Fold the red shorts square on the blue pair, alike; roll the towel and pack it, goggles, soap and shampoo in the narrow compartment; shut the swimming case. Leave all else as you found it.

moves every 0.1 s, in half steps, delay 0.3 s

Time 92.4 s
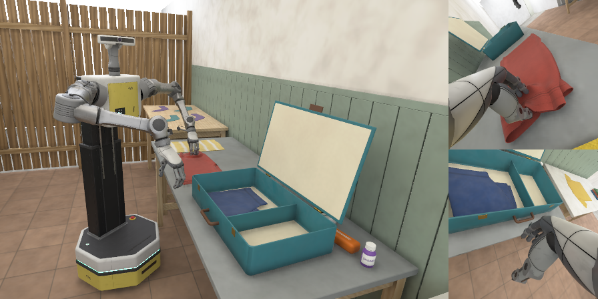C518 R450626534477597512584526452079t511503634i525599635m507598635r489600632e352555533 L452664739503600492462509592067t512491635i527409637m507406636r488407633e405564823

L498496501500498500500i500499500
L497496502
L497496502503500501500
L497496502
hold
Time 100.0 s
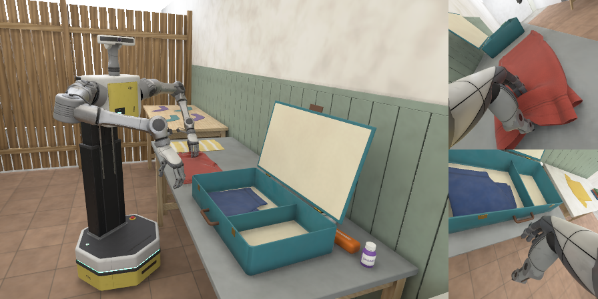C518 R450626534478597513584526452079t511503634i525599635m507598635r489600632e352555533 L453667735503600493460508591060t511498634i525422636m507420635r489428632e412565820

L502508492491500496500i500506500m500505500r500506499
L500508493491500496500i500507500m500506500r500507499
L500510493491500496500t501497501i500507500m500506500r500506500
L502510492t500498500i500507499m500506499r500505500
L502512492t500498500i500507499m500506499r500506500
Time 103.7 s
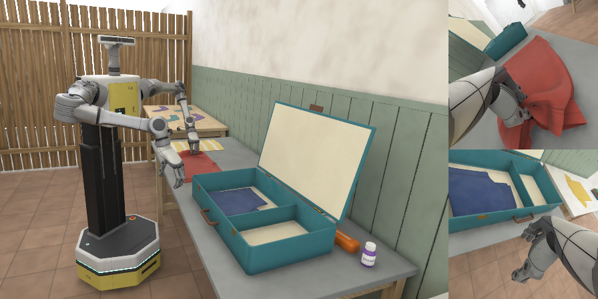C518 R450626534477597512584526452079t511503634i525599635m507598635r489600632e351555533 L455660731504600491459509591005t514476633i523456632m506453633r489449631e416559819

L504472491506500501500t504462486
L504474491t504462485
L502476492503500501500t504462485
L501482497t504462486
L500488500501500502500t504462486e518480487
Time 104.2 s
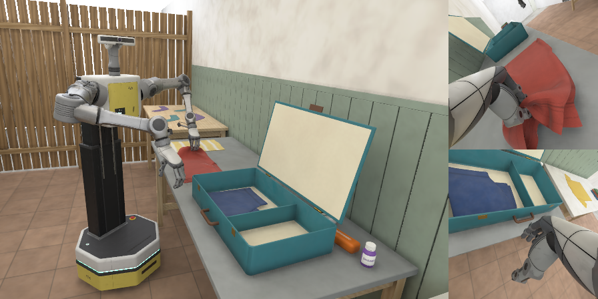C518 R450626534477597512584526452079t511503634i525599635m507598635r489600632e351555533 L456654728502600495459505591005t514476633i523456632m506453633r489449631e425547814

L498494501t504462486e516490488
Lt504462485e507496496
Lt504462486
Lt504462486
Lt504462486
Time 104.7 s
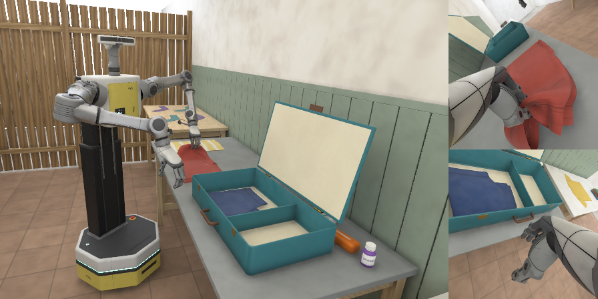C518 R450626534477597512584526452079t511503634i525599635m507598635r489600632e351555533 L456651727501600496459504591005t514475633i523456632m506453633r489449631e428542812

Lt504462486
Lt504462485
L498498504t504462485
L498498504502500499500t504462486
Lt504462486
L499496503t504462486
Lt504462486
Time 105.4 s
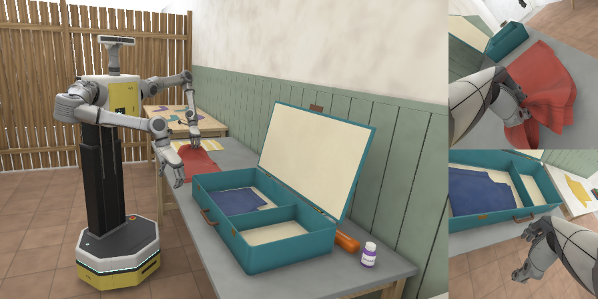C518 R450626534477597512584526452079t511503634i525599635m507598635r489600632e351555533 L456651727501600496459504591005t514475633i523456632m506453633r489449631e428542812

Lt504462486
Lt504462486
Lt504462486
L499492498501502502500t504462486
L500486493503502501500t504462486
L504478488506500501500t504462485
L508472486506498501500t504462485
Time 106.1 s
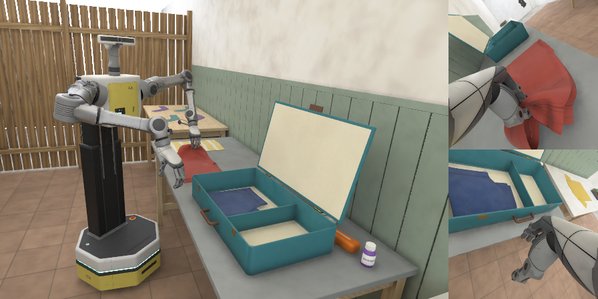C518 R450626534477597512584526452079t511503634i525599635m507598635r489600632e351555533 L456651727501600497460503591005t514475633i523456632m506453633r489449631e429541811

L509470485507500503500t504462486
L509466480509500504500t504462486
L512462474511500503500t504462486
L511464469514500503500t504462486e518498487
L511466465513500506500t504462486
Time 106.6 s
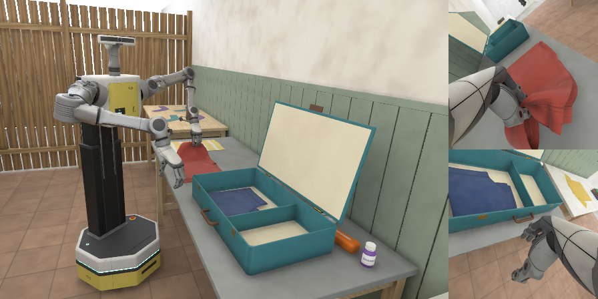C518 R450626534477597512584526452079t511503634i525599635m507598635r489600632e351555533 L459644722498600502459497591005t514475633i523456632m506453633r489449631e433534807

L510472463513500506500t504462486
L515474460514500503500t504462485e548496463
L518478461515500505500t504463485e554492454
L520478457516500507500t504463485e556494451
L519480455516500507500t504463486e558498445
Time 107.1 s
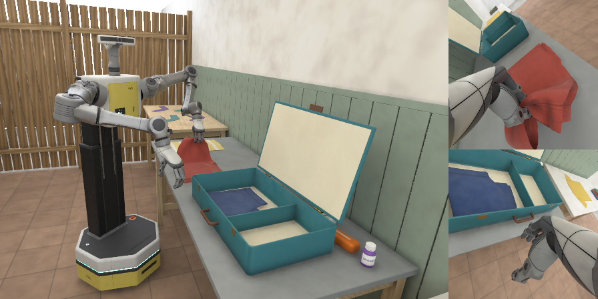C518 R450626534477597512584526452079t511503634i525599635m507598635r489600632e351555533 L462636713493599514460485590005t514475633i523456632m506453633r489449631e440534801

L520480452515500505500t503463486
L520482452515500505500t503463486
L520484452516500507500t503463486
L521486451518500505500t503463486
L520488450515500505500t503463486
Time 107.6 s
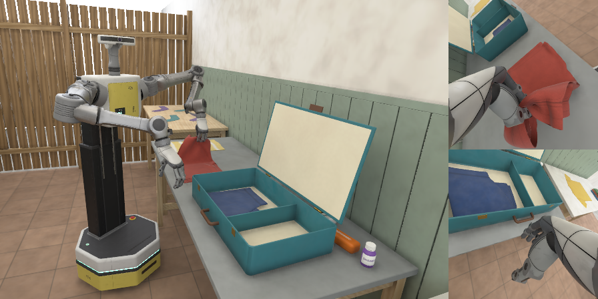C518 R450626534477597512584526452079t511503634i525599635m507598635r489600632e351555533 L468631702487595527461470587004t515475633i523455632m506453633r489449631e454532787

L518492453513500506500t503463486
L515494460512500504500t503463486
L511494469509500504500t503463486
L508496479506500501500t503463486
L503498489t503463486
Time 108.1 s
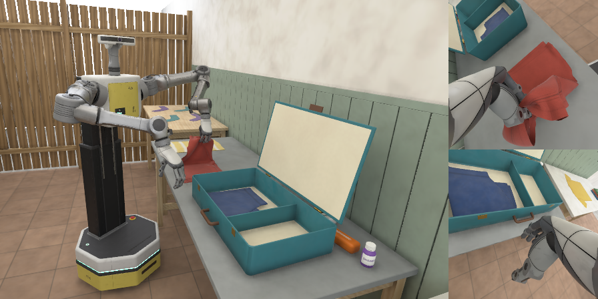C518 R450626534477597512584526452079t511503634i525599635m507598635r489600632e351555533 L474629688481589541464455582004t515475633i523455632m506453633r489449631e466531769

L499498498502502499500t503463486
Lt503463486
Lt503463486
Lt503463486
Lt503463486
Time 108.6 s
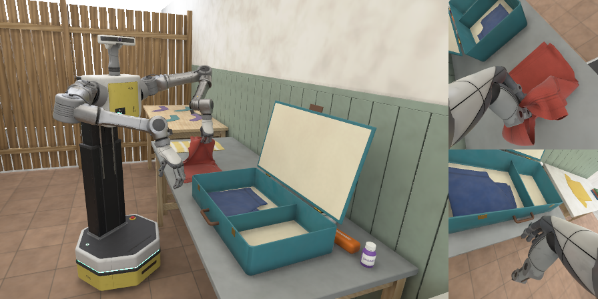C518 R450626534477597513584526452079t511503634i525599635m507598635r489600632e351555533 L475628686481588543464453581004t515475633i523455632m506453633r489449631e468531764

L498500501t503463486
Lt503463486
Lt503463486
Lt503463486
Lt503463486
Lt503463486
Lt503463486
Lt503463486
L501500494503500501500t503463486e507496481
L504504488504500502500t503463486e511496469
L508506479507500503500t503463486
L511508472509500504500t503463486
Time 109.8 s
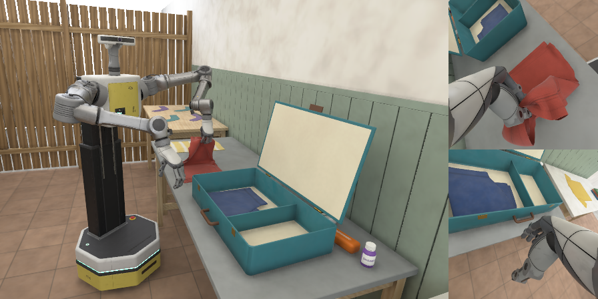C518 R450626534477597512584526452079t511503634i525599635m507598635r489600632e351555533 L475629686481588543464453581004t515475633i523455632m506453633r489449631e469530763

L515514467512500504500t503463486
L517518463513500506500t503463486
L516518462513500506500t503463486
L516520462514500503500t503463486
L514522463514500503500t503463486
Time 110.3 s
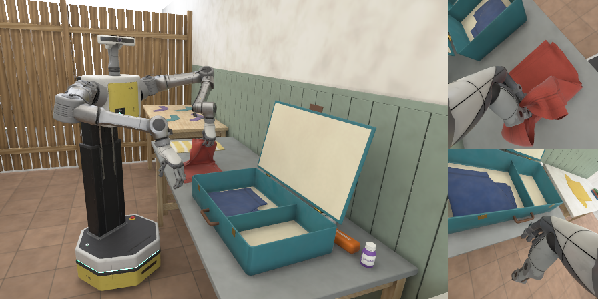C518 R450626534477597512584526452079t511503634i525599635m507598635r489600632e351555533 L479633678477583551467444576004t515475633i523455632m506453633r489449631e474532749

L514522465513500506500t503463486
L515522467513500506500t503463486
L515524467512500504500t503463486
L513524468512500504500t503463486
L511526469513500506500t503463486
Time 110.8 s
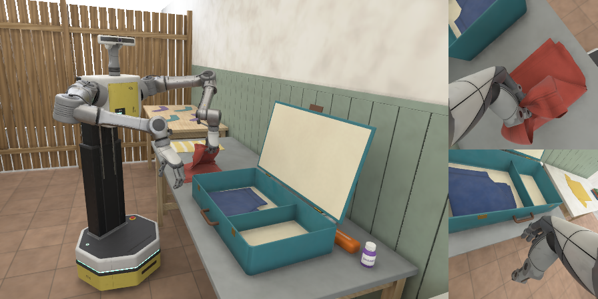C518 R450626534478597512584526452079t511503634i525599635m507598635r489600632e351555533 L483639669472574561470433568004t515474633i523455632m506453633r489449631e477538730

L512526471512502504500t503463486
L512526471509502504500t503463486e495534435
L511528472508500502500t503463486e493536436
L512532474508500502500t503463486e490540443
L513534475508500502500t503463486
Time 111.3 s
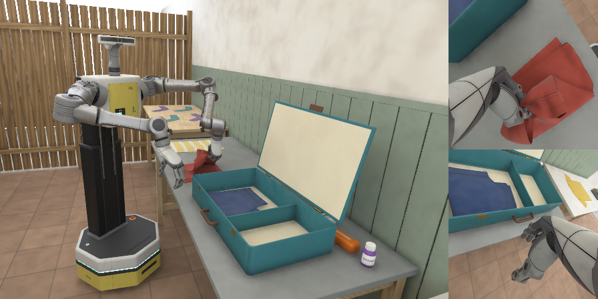C518 R450626534478597513584526452079t511503634i525599635m507598635r489600632e351555533 L487646660469565569474424559004t515474633i523455632m506453633r489449631e477547713

L511534476508500502500t503463486
L508530479507500503500t503463486
L505528482506502501500t503463486
L504520488504502500500t503463486
L503514493503500501500t503463486
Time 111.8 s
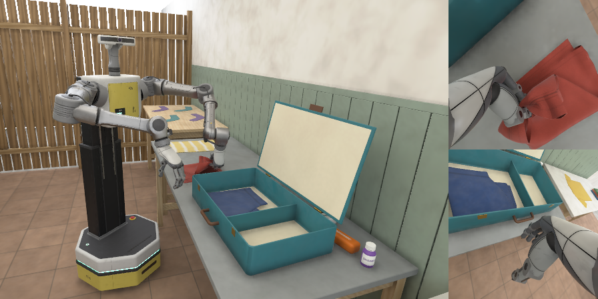C518 R450626534478597513584526452079t511503634i525599635m507598635r489600632e351555533 L490655653466558574476419553004t515474633i523455632m506453633r489449631e474558699

L502506499t503463486
Lt503463486
Lt503463486
Lt503463486
Lt503463486
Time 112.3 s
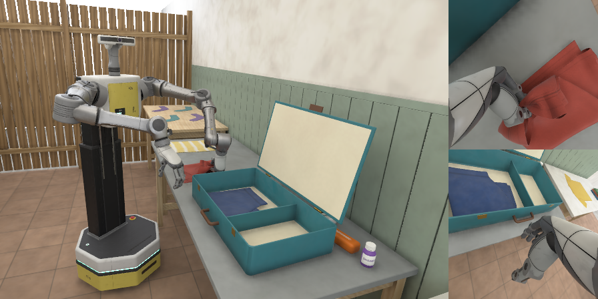C518 R450626534478597513584526452079t511503634i525599635m507598635r489600632e351555533 L491659651466556575477417551004t515474633i523455632m506453633r489449631e472563694

L498498501t503463486
Lt503463486
Lt503463486
Lt503464487
Lt503467489i496512493m500505496r500497501
Lt501481495i501491502m501491500r500487501
Lt500497501i502475504m500477502r500482501
Lt499504502i502475503m500481501r500481500
Lt498509502i500477499m498480500r500488499
Li499485498m499490500r500492499
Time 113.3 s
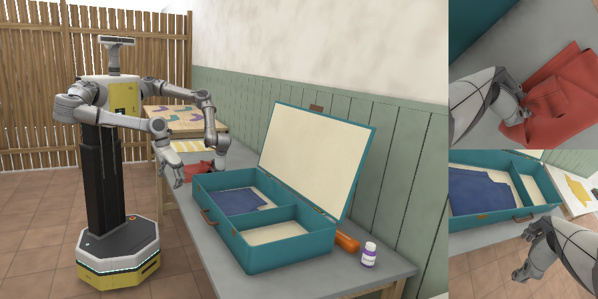C518 R450626534478597513584526452079t511503634i525599635m507598635r489600632e351555533 L491659651466556575477417551009t516467632i525443635m507441635r489437632e472563694

Lt500501500i499495499m499495500
Li500501501
L499496503i500504501m500501500
hold
L498494501i500501500
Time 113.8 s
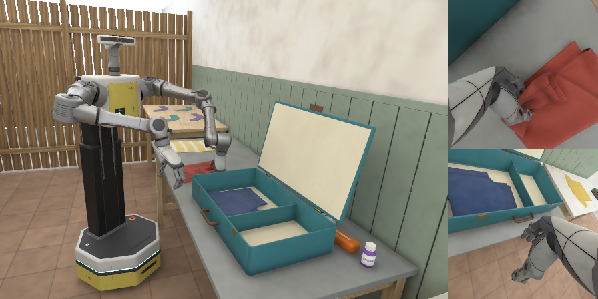C518 R450626534478597513584526452079t511503634i525599635m507598635r489600632e351555533 L491659650466556576477417551037t514475634i524421635m506423635r489423631e472563694

L498494501
L500494500
hold
L498496501
L499496503
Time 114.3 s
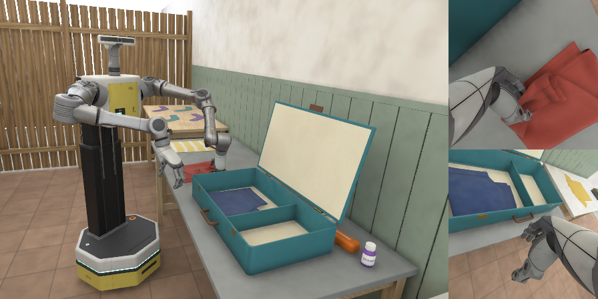C518 R450626534478597513584526452079t511503634i525599635m507598635r489600632e351555533 L491658650466556576477417551035t514475634i525424635m506424635r489423631e472562694

L499496503
hold
hold
hold
hold
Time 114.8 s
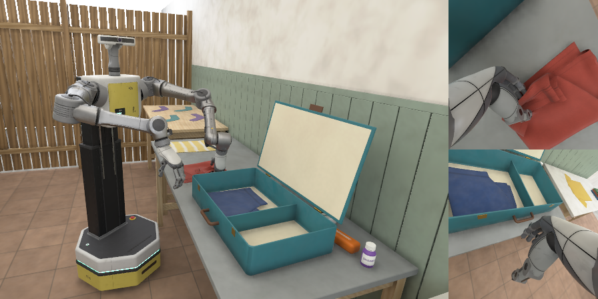C518 R450626534478597513584526452079t511503634i525599635m507598635r489600632e351555533 L491658650466556576477417551035t514475634i525424635m506424635r489423631e472562694

L498496504
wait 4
L502494496497500499500
L506486487493500497500
L508478479489500493500
L511474472484500493500
L510470475481500493500e504478507
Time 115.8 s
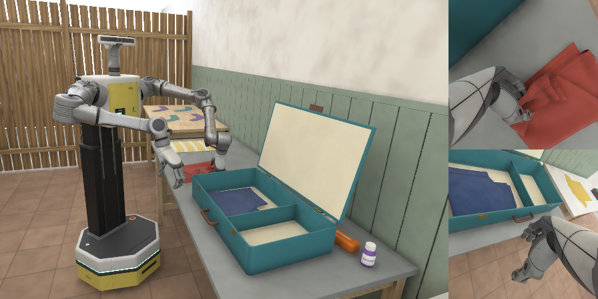C518 R450626534478597513584526452079t511503634i525599635m507598635r489600632e351555533 L492657649466557575477418552035t514475634i525424635m506424635r489423631e472561694

L508466483479500489500e509466522
L502464496476500489500
L496466509475500490500
L495464515472500489500
L492462517472500489500
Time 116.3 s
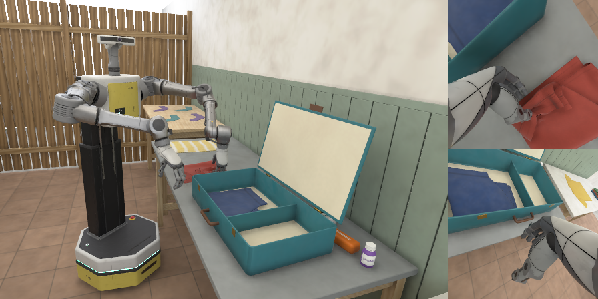C518 R450626533478597513584526452079t511503634i525599635m507598635r489600632e351555533 L495650642472571564471430565035t514475634i525424635m506424635r489423631e474552701

L488466519475500490500
L488470522475498490500
L487476525475498490500e501480570
L487484525475500490500
L486492527475500490500
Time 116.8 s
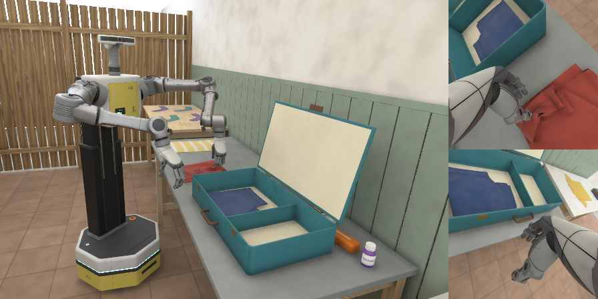C518 R450626534478597513584526452079t511503634i525599635m507598635r489600632e351555533 L493641644481587545465451580035t514475634i525424635m506424635r489423631e478542722

L484498531473500491500
L481500533473500491500
L478500537474500488500
L477500543474500488500
L477500545475500490500
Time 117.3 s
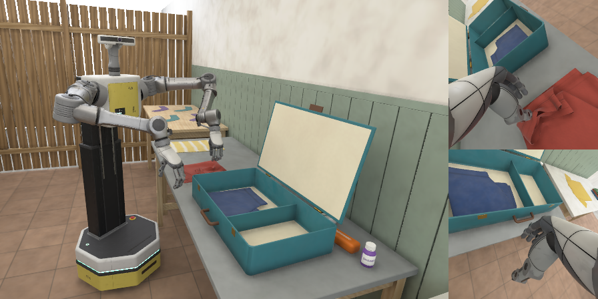C518 R450626534478597513584526452079t511503634i525599635m507598635r489600632e351555533 L490638651492598519460479589035t514475634i525424635m506424635r489423631e476543744

L477502543476500492500
L478502537480500494500
L483502529485500495500
L489502521490500495500
L496502512
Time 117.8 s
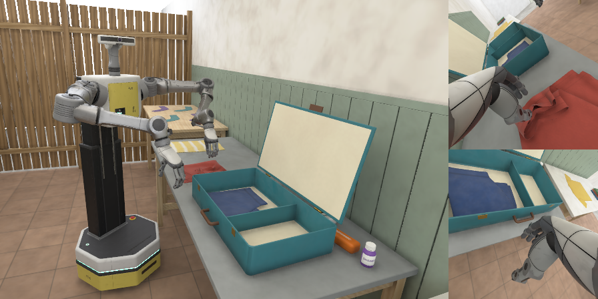C518 R450626534478597513584526452079t511503634i525599635m507598635r489600632e351555533 L485638660501600498460502591035t514475634i525424635m506424635r489423631e469554768

hold
L498500501
hold
hold
hold
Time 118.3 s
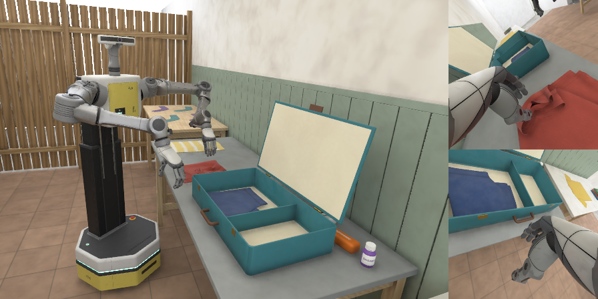C518 R450626534477597513584526452079t511503634i525599635m507598635r489600632e351555533 L483639664504600492460509591035t514475634i525424635m506424635r489423631e466557773

hold
L499498498
hold
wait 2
Lt500497500i501496500m501499501
Lt503483500i502476500m501485504r500495501
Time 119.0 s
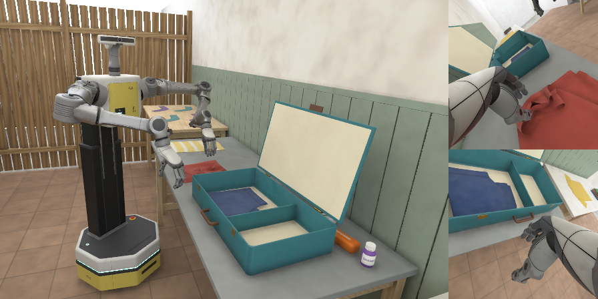C518 R450626534477597513584526452079t511503634i525599635m507598635r489600632e351555533 L483639663503600492460509591035t514475634i525424635m506424635r489423631e467557773

Lt508455492i503451492m500458502r499476502
Lt513434475i503434474m499428485r496450496
Lt513440468m498433475r494439482
Lt508465476i501476482m498458475r494450474
Lt503488490i500493493r496473480
Lt501495494i500494494m500494493r498488489
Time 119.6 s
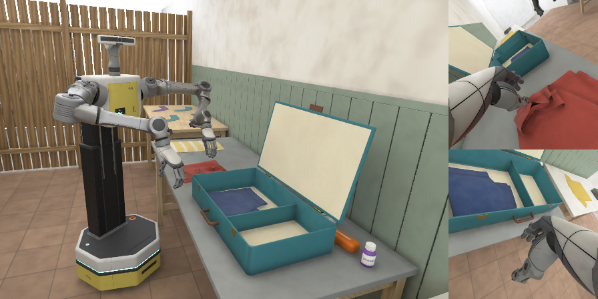C518 R450626534477597513584526452079t511503634i525599635m507598635r489600632e351555533 L483639663503600492460509591041t527411616i529355615m506352626r485373627e467557772

Li500496495m500497497r499495495
L494500509
L485500521501500502500t500499499i500498497
L475498539504498502500i500497497
L467500556507498503500
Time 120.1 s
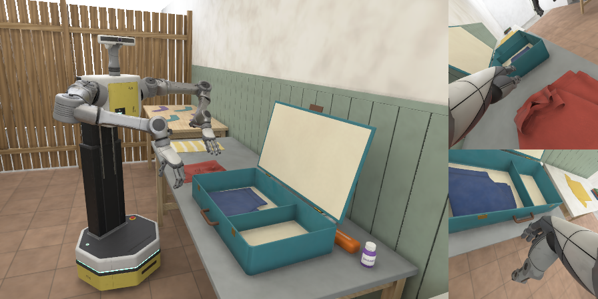C518 R450626534477597513584526452079t511503634i525599635m507598635r489600632e351555533 L483639663504600492460509591040t530396601i529346606m505334610r481344606e466557773

L460504568509500504500e478472537
L456508573510500505500i500499498e475472539
L457510572510500505500i500500499e473476536
L462514567510500505500i500501500
L468518558510500505500
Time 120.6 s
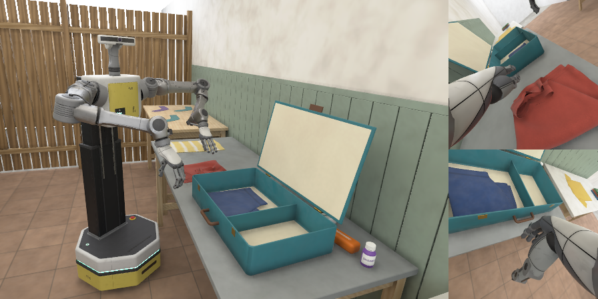C518 R450626534477597513584526452079t511503634i525599635m507598635r489600632e351555533 L475639677501600498459503591040t530395601i529344604m505334610r481343605e460552783

L471522551511500507500
L477524543513498506500
L481524533512498504500
L486528523510500505500
L491532515511500507500
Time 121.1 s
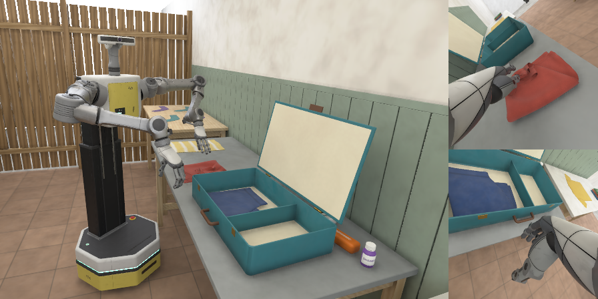C518 R450626534477597512584526452079t511503634i525599635m507598635r489600632e351555533 L466645695496600509458490590039t530395601i529345604m505334610r481343605e454549791

L495542508513500506500
L499556503515500505500
L504556495512500504500
L510542482507500503500e531528455
L510524475503500501500
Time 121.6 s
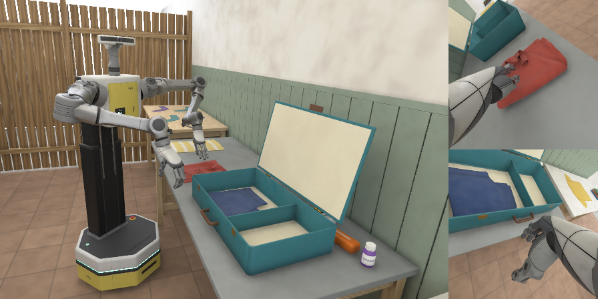C518 R450626534478597512584526452079t511503634i525599635m507598635r489600632e351555533 L464655699491598519459479589039t530395601i529345604m505334610r481343605e458554786

L509512473
L506504480
hold
L500498500
hold
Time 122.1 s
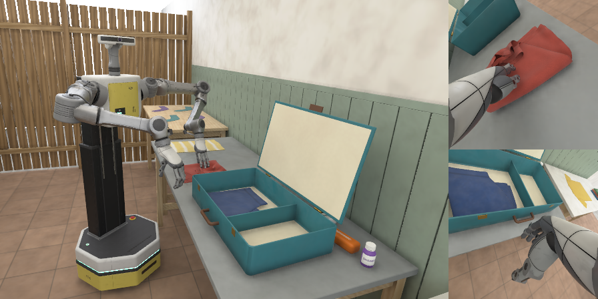C518 R450626534477597512584526452079t511503634i525599635m507598635r489600632e351555533 L466664694489597523459474588039t530395601i529345604m505334610r481343605e463559778

hold
hold
L501500497
L502500492
L504498488
L505498485
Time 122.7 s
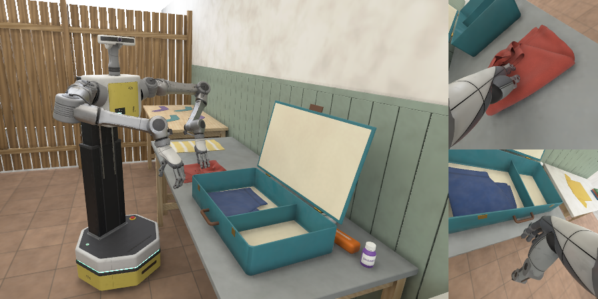C518 R450626534477597513584526452079t511503634i525599635m507598635r489600632e351555533 L467664693489597523459474588039t530395601i529345604m505334610r481343605e464559778

L506498480
L508498479
L510498478
L510498478
L508498479m500500499
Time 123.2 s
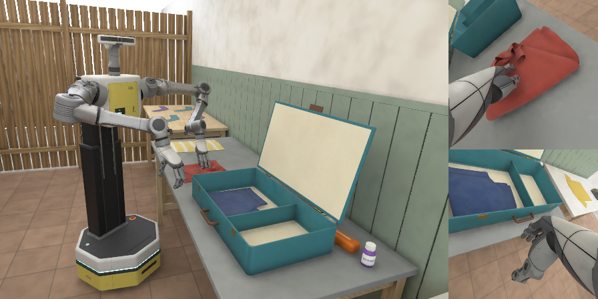C518 R450626534477597512584526452079t511503634i525599635m507598635r489600632e351555533 L469664689489597523459474588039t530395601i529345604m505334610r481343605e466560774

L508498479
L510498478
L510498478
L508498476
L510498478
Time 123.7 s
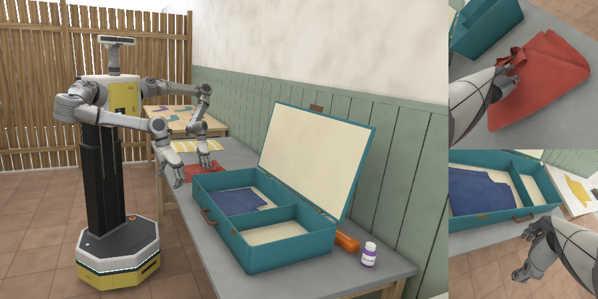C518 R450626534478597512584526452079t511503634i525599635m507598635r489600632e351555533 L472664683489597523459474588039t530395601i529345604m505335610r481343605e468561768

L510498478
L508498479
L507498481
L507498484
L504500488
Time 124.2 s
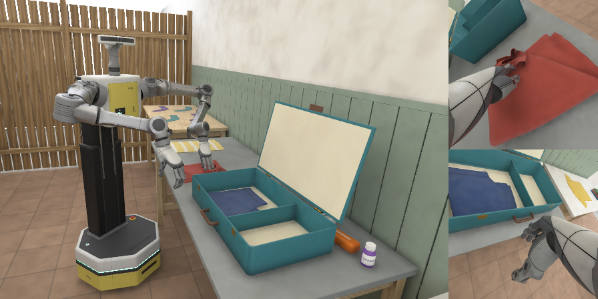C518 R450626534478597512584526452079t511503634i525599635m507598635r489600632e351555533 L474664676489597523459474588039t530395601i529345604m505335610r481343605e471562763

L504500491
hold
hold
hold
L499498498
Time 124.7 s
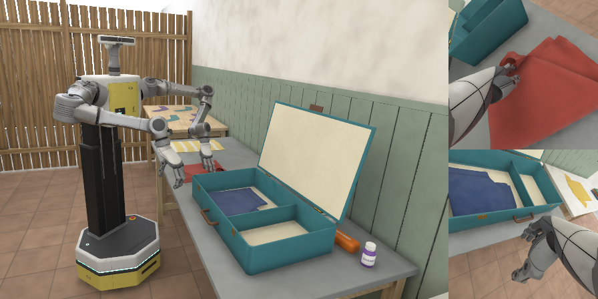C518 R450626534478597513584526452079t511503634i525599635m507598635r489600632e351555533 L476664673489597523459474588039t530395601i529345604m505335610r481343605e472562760

L501498494
L503498489
L503498486e508496476
L505496482
L506496480
L505498478
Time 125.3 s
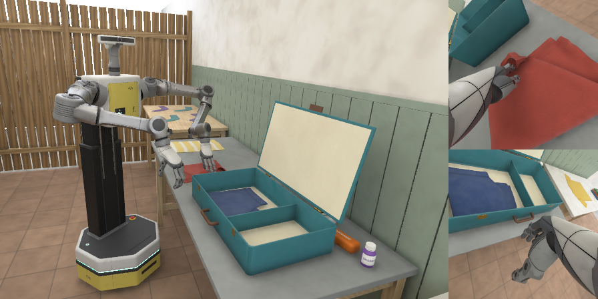C518 R450626534477597512584526452079t511503634i525599635m507598635r489600632e351555533 L477664670489597523459474588039t530395601i529345604m505335610r481343605e473562757

L505496478
L508496479m500500501
L508498479
L506498480
L506498480
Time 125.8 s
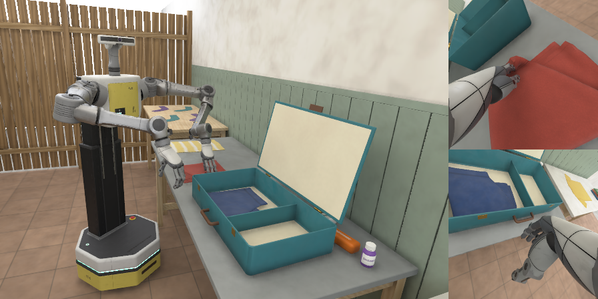C518 R450626534478597513584526452079t511503634i525599635m507598635r489600632e351555533 L479663665489597523459474588039t530395601i529345604m505335610r481343605e474562752

L506500480
L506500480
L506498480
L506498480
L507498481m500500499
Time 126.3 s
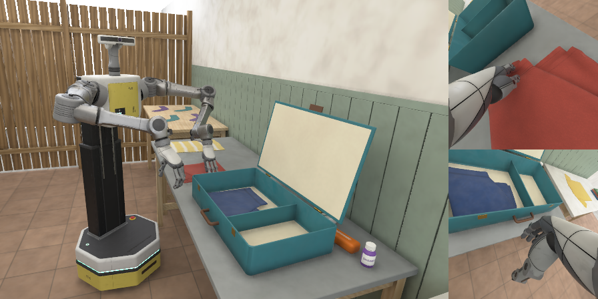C518 R450626534478597513584526452079t511503634i525599635m507598635r489600632e351555533 L481663658489597523459474588039t530395601i529345604m505335611r481343605e476563746

L507498484
L501500487
L500500493
hold
hold
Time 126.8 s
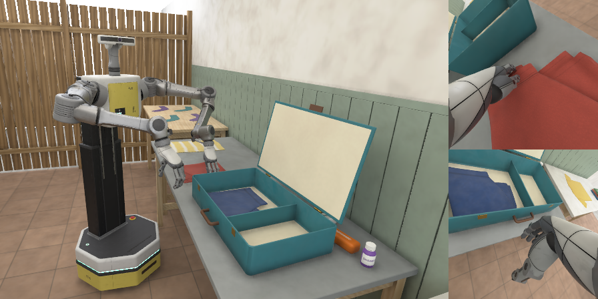C518 R450626534478597513584526452079t511503634i525599635m507598635r489600632e351555533 L483663653489597523459474588039t530395601i529345604m505335610r481343605e476563741

hold
L498492504499500498500
L499482506496500498500
L499472510494500499500
L497464514493500497500
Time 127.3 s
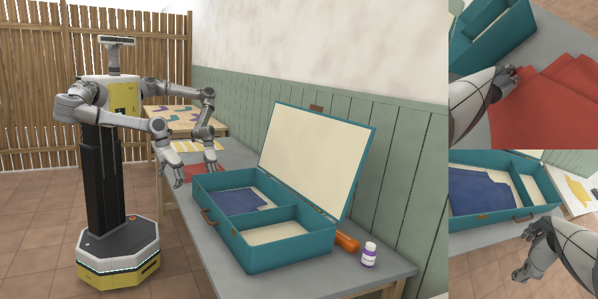C518 R450626534478597513584526452079t511503634i525599635m507598635r489600632e351555533 L483662653490597523459475588039t530395601i529345604m505335610r481343605e476563741

L498456515492500495500e497476525
L499454517493500497500
L499456517493500497500
L499460513493500497500
L499470510494500499500
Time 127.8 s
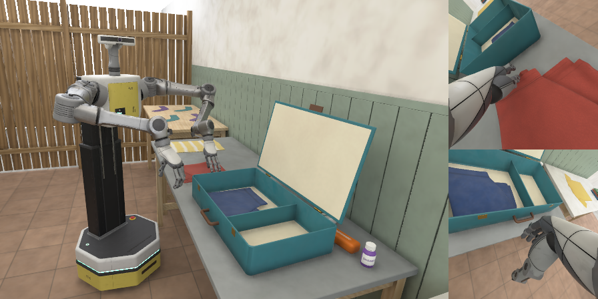C518 R450626534478597513584526452079t511503634i525599635m507598635r489600632e351555533 L484652656493598516458482589039t530395601i529345604m505335610r481343605e475558749

L497478507494500499500
L498488504
hold
hold
Li500500501
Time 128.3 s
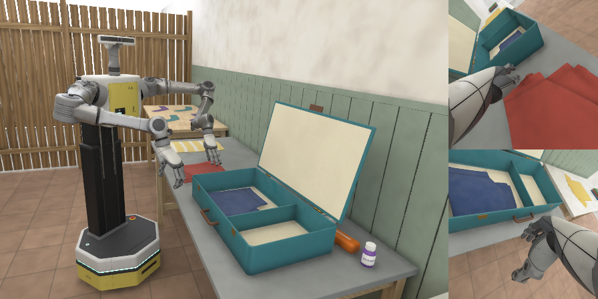C518 R450626534478597513584526452079t511503634i525599635m507598635r489600632e351555533 L484646658494599512458487590039t530395601i529345604m505335610r481343605e474555756

Lt497510510i500505506m500502503r500501501
Lt491540529i499515515m501514513r502507507
Lt484577535i497531524m501533521r504516514
Lt482597521i497530521m502539520r506531521
Lm501535512r505527516
Lt493543496i499514507m501521505r504524511
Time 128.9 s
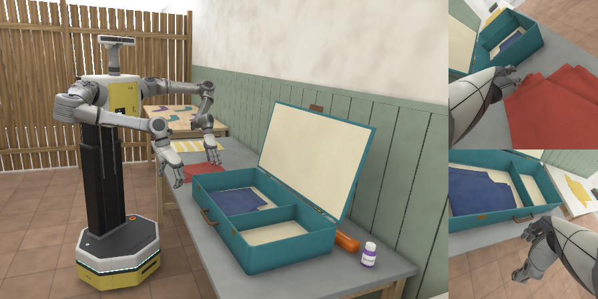C518 R450626534478597513584526452079t511503634i525599635m507598635r489600632e351555533 L484646658494599512458487590061t522433629i527361620m505351624r483351613e474554755

Lm500510501r502514505
Lr501508502
R498498504t500503500i500498500m500498500r500499500 L499498503t500498500i500506501m500503500r500505500
R495498518t501506500i500495500m500495500r500495500 L499498506t501493501i500508501m500505500r500506500
R492498533499502498500t501509500i500492500m500492500r500492500 L500496507t502490501i500510500m500508500r500508500
